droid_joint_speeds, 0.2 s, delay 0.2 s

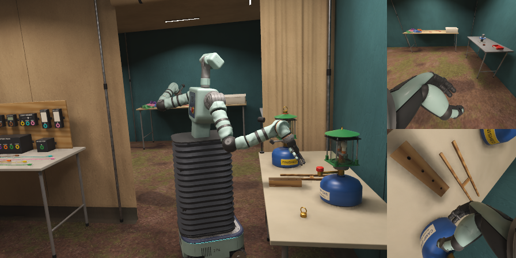R joints 4 39 31 98 51 -98 -49, 366 -646 157, -3 -83 -56, 69 39 -61, 45, tips 12 11 105, 18 68 106, 4 69 105. L joints -67 23 92 115 123 -86 74, -4 621 388, 65 -19 -74, -7 -98 19, 30, tips 13 -18 104, 18 -61 105, 3 -60 105. Torso joints 263. Base. Camera -397 -2021 638, 16 97 -18, 98 -17 -7

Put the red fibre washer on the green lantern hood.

[-0.11, -0.04, 0.28, 0.37, 1.18, -0.61, 0.91, 0.44, 0.000, 0.000, 0.000, 0.000, 0.000, 0.000, 0.000, 0.000, 0.000, 0.00, 0.00, 0.00, 0.00, 0.00, 0.00, 0.00, 0.62, 0.000, 0.000, 0.000, 0.000, 0.000, 0.000, 0.000, 0.000, 0.000, 0.000, 0.000, 0.000, 0.00]
